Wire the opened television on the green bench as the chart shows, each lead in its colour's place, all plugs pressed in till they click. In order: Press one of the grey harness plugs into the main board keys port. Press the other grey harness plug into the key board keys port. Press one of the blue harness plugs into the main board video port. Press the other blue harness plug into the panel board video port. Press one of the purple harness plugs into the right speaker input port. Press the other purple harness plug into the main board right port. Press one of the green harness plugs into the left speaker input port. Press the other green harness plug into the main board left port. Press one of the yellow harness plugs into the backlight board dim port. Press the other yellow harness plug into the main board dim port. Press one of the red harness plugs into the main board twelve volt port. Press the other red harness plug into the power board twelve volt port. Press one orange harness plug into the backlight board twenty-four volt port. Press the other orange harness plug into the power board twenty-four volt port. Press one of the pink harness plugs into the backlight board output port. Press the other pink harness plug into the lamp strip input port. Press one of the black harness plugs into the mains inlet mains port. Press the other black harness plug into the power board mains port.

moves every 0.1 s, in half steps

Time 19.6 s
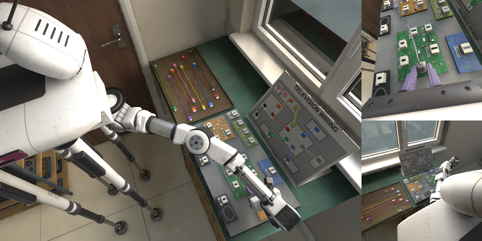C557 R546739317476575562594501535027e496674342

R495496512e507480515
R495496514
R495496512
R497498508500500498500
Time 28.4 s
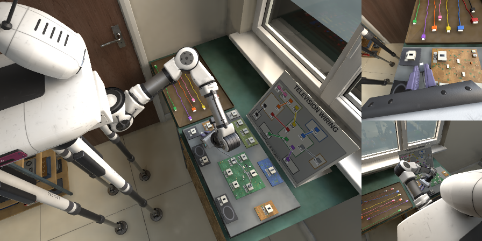C557 R499739384457570557580500560014e488649417

R493510485
R497514492
R498512496
R500508500
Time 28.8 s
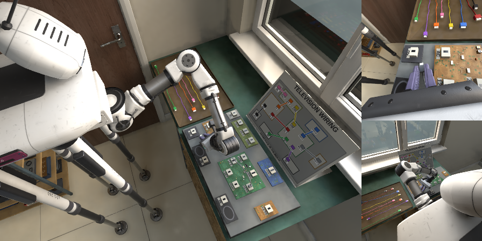C557 R498741382457570557580501560014e490651416

R500502500498500498500
R500500500
hold
hold
R500500500500500500512
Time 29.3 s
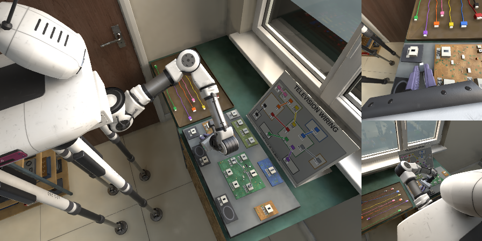C557 R498742382458571556580500560014e490651417

hold
hold
hold
hold
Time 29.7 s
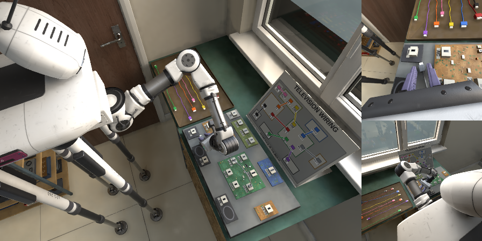C557 R498742382458571556580500560026e489651417

hold
hold
hold
R500496500502496502500
R500492502504490502500
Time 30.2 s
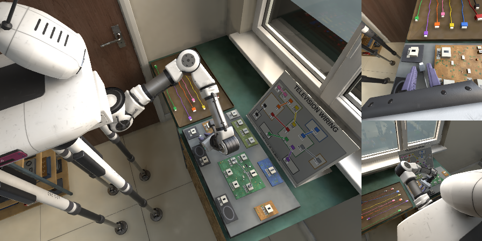C557 R498741382456570556579500562026e490651416

R500496502502490502500
R498504502502492502500e502500496
R498510500
R500510500
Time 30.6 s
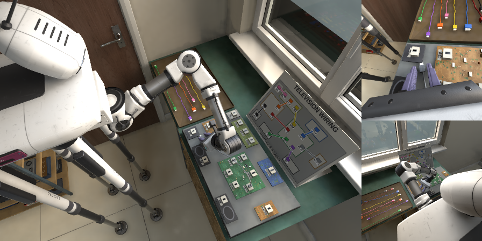C557 R498742382452569555576500565026e490651416

R500508500
hold
R500500500
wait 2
R500502500
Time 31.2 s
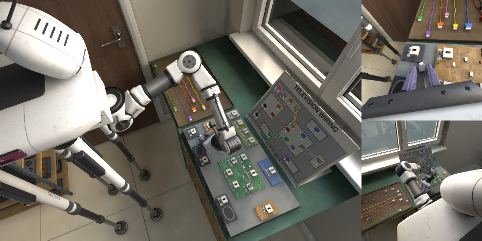C557 R498743382453569555576500565026e490652416

R500504502502500500474
hold
hold
hold
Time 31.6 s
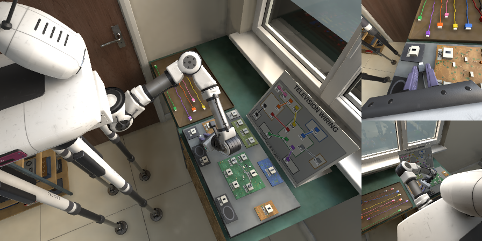C557 R498743382452568555576500565015e491652416

hold
hold
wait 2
R500490500
R500480498496500498500
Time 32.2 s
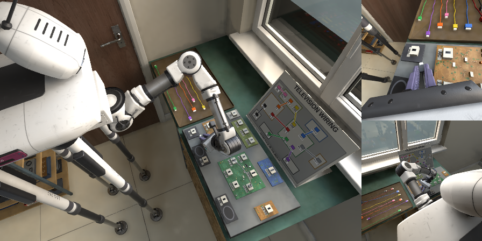C557 R498742382452568555576500565014e490652416

R502462496490502495500
R507448491485504491500
R516442477477504488500e467472537
R525442462471504485500e470488540
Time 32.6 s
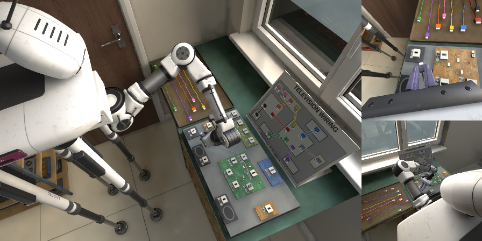C557 R500732380459577548577502563014e485645421

R537450449469506483500
R544460440468506481500e492510519
R548472432468506481500e502532518
R550484430468506481500e507532509
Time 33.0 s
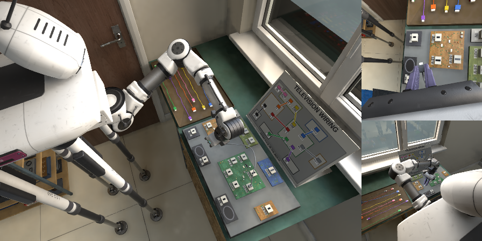C557 R509723367472591529581506559014e482648426

R553492428468506481500e510524499
R553496426468506481500e512522495
R553500426468506481500e512526497
R553502426468506481500e512528495
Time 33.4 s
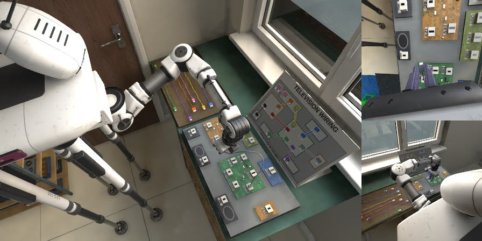C557 R520722351486599507584508553014e485653425

R553502426468506481500e512530495
R555502427468506481500e515534493
R555502427468506481500e515536493
R553502424468506481500e512538495
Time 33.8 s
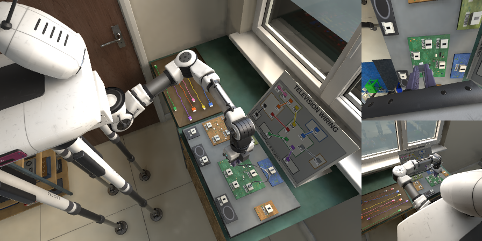C557 R532722335499599484588508548014e489660423

R553502424468506479500e513542493
R553502426468506479500e513544491
R553502424468506481500e513548489
R553502424466506481500e516550481
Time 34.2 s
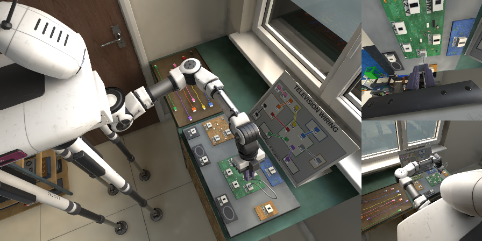C557 R544722319512591461591506542014e492669420

R553506426466506481500e514552481
R553508428468506481500
R548512432470504481500
R542514439473504484500
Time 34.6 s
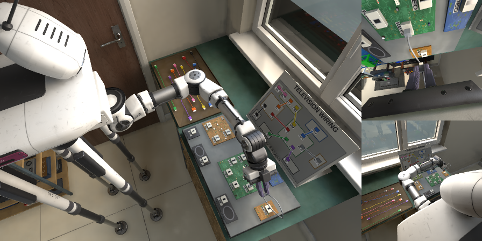C557 R555723304521577440593503537014e495681416

R532512457481502488500
R521510472487502491500e503522488
R509506487e500508496
hold
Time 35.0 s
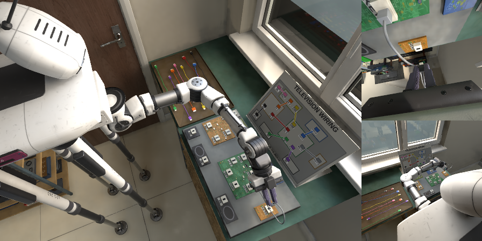C557 R560725297525569432594500535014e496687413

R500502498
hold
R500502500498500500500
R498514500494500497500
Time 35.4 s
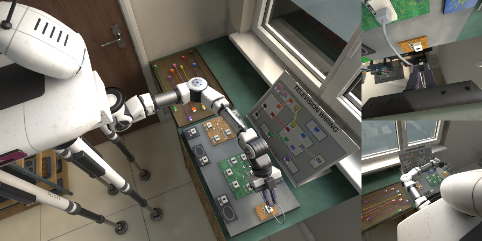C557 R560725297525568432594500535014e496688413

R498530498490500495500
R498542496486500495500
R500544498486500495500
R500534498490500495500
